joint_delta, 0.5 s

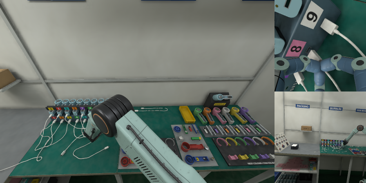R joints -24 51 92 -98 41 -43, 633 135 32, 66 -37 -65, -58 29 -76, 0, tips 0 -7 131, 7 4 132, -9 4 132. Torso joints 266. Base. Camera 50 169 731, 71 -38 -59, -47 -88 0

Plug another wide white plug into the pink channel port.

R503502499492496509499t500503497i491496494m508496494
